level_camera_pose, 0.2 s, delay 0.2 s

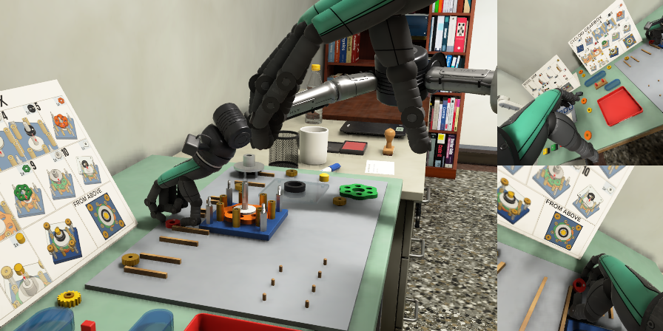R -135 401 967, -5 99 -11, -89 0 46, 19, tips 16 23 106, 17 71 108, 7 43 74, -10 40 66, -22 39 59. L 74 101 434, 0 100 0, 98 0 -22, 96, tips 15 12 123, 21 -106 124, 4 -106 125, -13 -107 122, -28 -104 102. Base. Camera 408, 0 28 96, 100 -1 0
R466600492495599489411500546019t500500500i500500500m500500500r500500500l500500500 L518525359500600500598500478096t500500500i500500500m500500500r500500500l500500500 B500500500

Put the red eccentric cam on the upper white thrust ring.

R466600492494599489411500546012t501505500i501494500r500500499l501500500
